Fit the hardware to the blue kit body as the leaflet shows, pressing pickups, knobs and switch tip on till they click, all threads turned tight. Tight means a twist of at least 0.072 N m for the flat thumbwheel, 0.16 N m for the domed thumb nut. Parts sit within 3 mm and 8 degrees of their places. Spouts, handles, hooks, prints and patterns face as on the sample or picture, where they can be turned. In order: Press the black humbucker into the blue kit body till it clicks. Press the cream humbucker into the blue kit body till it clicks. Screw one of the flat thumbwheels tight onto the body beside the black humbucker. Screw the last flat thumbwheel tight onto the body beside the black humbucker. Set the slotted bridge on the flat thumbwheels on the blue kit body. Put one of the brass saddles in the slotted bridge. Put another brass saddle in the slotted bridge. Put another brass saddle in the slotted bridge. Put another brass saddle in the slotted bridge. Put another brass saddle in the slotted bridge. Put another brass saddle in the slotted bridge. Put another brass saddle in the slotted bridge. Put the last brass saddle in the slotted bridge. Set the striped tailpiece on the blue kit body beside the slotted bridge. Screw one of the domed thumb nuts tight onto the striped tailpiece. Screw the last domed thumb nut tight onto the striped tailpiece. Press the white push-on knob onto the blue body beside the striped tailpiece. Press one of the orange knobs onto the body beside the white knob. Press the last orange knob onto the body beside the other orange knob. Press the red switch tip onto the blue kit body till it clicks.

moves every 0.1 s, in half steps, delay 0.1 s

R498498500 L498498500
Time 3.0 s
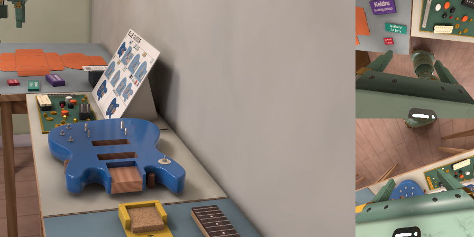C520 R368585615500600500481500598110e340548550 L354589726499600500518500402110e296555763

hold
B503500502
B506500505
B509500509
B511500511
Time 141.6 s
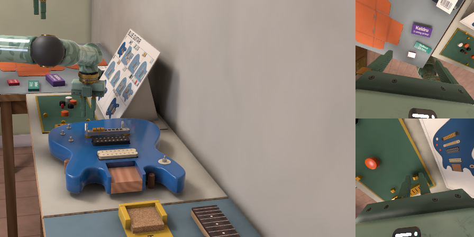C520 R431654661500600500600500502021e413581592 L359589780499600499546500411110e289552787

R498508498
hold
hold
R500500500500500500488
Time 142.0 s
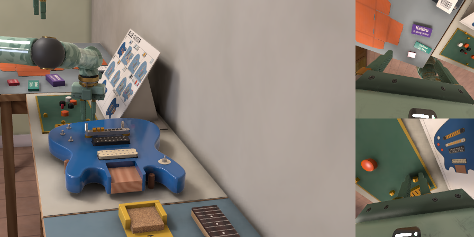C520 R431656661500600500600500501021e414583592 L359589780499600499546500411110e289552787

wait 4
R498500500500500500497
R498500500500500500497
R498500500500500500505
hold
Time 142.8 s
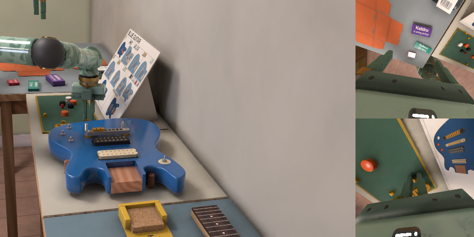C520 R431656661500600500600500501012e414583592 L359589780499600499546500411110e289552787

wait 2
R500488500
R500474498500502500500
R506456487500514500500
R512444469500526500500
R525440440500542500500
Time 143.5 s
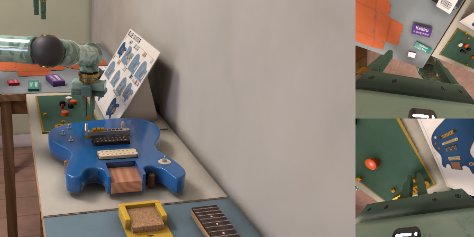C520 R432650659500600500600500494012e412579589 L359589780499600499546500411110e289552787

R536446415500552500500
R542456398500556500500
R542464392498558500500
R542468392498558500500
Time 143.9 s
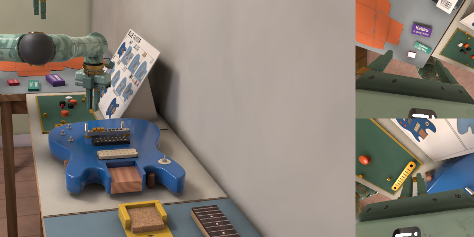C520 R439640644500600501593500464012e408577578 L359589780499600499546500411110e289552787

R544468392498558500500
R544468392498558500500
R544470392498558500500e471496458
R544478394498556500500e474496467
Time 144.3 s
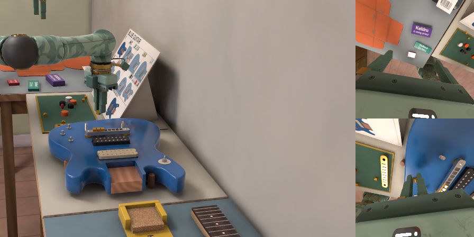C520 R448633622500600501570500429012e401577565 L359589780499600499546500411110e289552787

R541488402500552500500
R531510425498544500500
R520528452498534500500
R509530477498520500500
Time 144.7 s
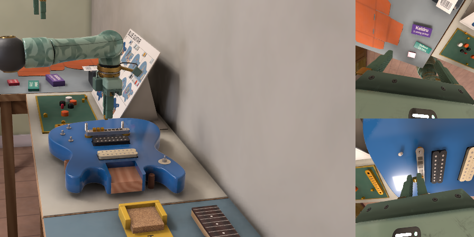C520 R457632601500600501537501407012e397578560 L359589780499600499546500411110e289552787

R503520492
R500510500500502498500
hold
R498498500
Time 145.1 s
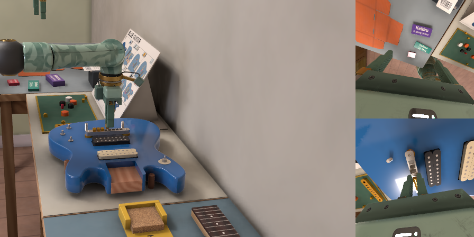C520 R458636600500600500531500405012e396579559 L359589780499600499546500411110e289552787

hold
hold
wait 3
R496504500
R494508499
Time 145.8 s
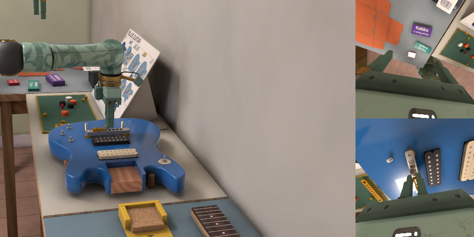C520 R457636600501600501531500405012e396579559 L359589780499600499546500411110e289552787

R494508497
R496504498
R496504500
R498504500
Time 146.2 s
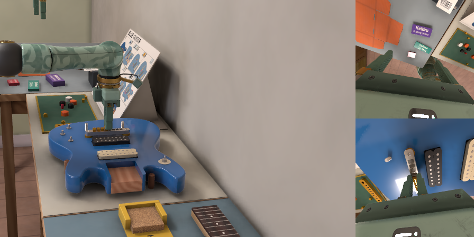C520 R457638599501600501531500405012e396580558 L359589780499600499546500411110e289552787

R498506500
R498508500
hold
hold
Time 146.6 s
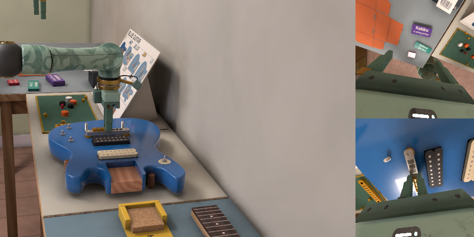C520 R457639599501600501531500405012e396580558 L359589780499600499546500411110e289552787

R500500500500500500510
R500500500500500500505
hold
hold
hold
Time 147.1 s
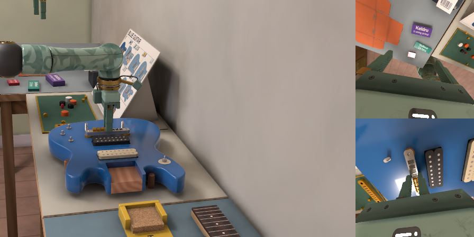C520 R457639599501600500531500405017e396580558 L359589780499600499546500411110e289552787

hold
R498488500
R496478502500498500500
R484470516500486500500
R470472537500472500504
R449484563500456500500
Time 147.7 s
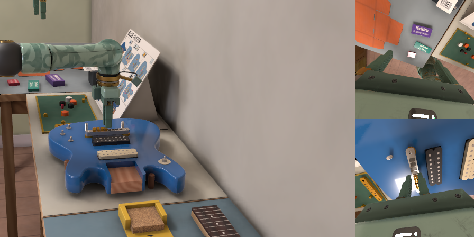C520 R455636601501600500534500406017e395580558 L359589780499600499546500411110e289552787

R433502579500442502500
R426514588500436502500
R423518592500434500500e516492518
R421520594502432500500e519490524
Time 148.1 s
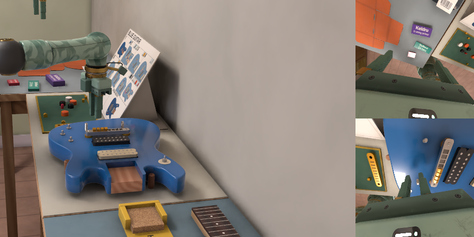C520 R443635615500600500566500425021e396579559 L359589780499600499546500411110e289552787

R421520592502432502500
R421522592500432502500
R421524592500434502500
R426526588502436502500
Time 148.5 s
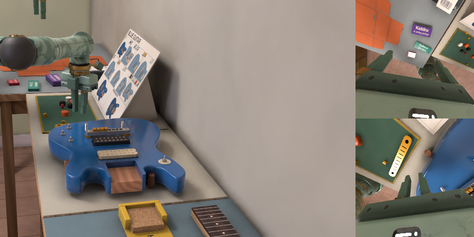C520 R427639634501600499594499465021e402577566 L359589780499600499546500411110e289552787

R432530581502440500500
R447536560502448500500
R463540540502460502500
R482534520502476502500
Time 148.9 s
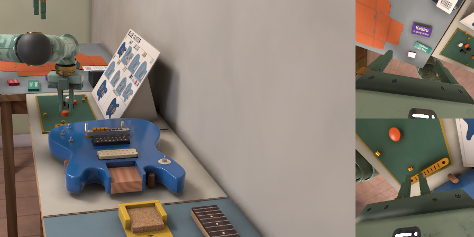C520 R413646650501600499600499506021e409577579 L359589780499600499546500411110e289552787

R493522507502488500500
R500510502
hold
hold
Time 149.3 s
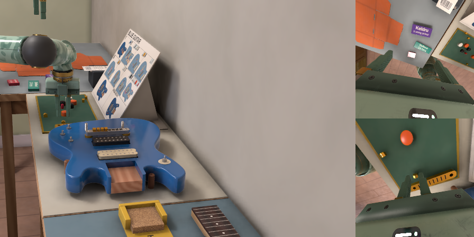C520 R411651653500600500598500518021e410579582 L359589780499600499546500411110e289552787

hold
hold
R498498498
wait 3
R500506500500504500500e501496506
R500514498500506500500
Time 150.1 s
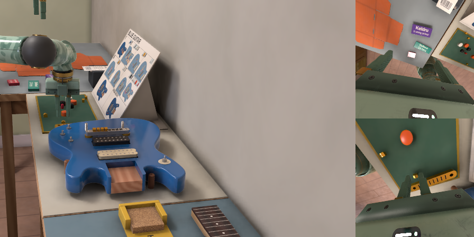C520 R411651653500600500598500518021e410579581 L359589780499600499546500411110e289552787

R500520498500506500500
R498520498
R498516500
R498510500
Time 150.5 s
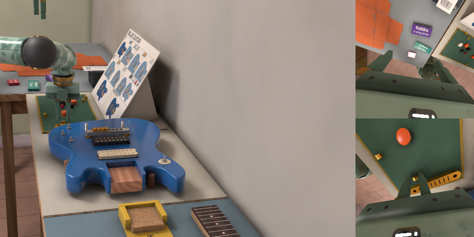C520 R411655652500600500599500514021e410580582 L359589780499600499546500411110e289552787

R500504500
hold
R500498500500500500488
R498500500
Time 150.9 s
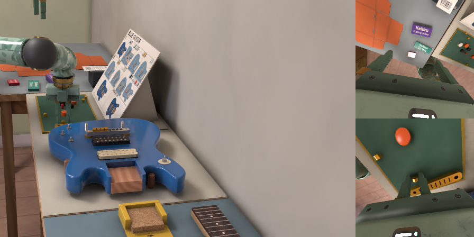C520 R411656653500600500599500515020e411581582 L359589780499600499546500411110e289552787

hold
hold
R500500500500500500497
R500500500500500500497
R500500500500500500505
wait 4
R498488500
R500472498500502500500
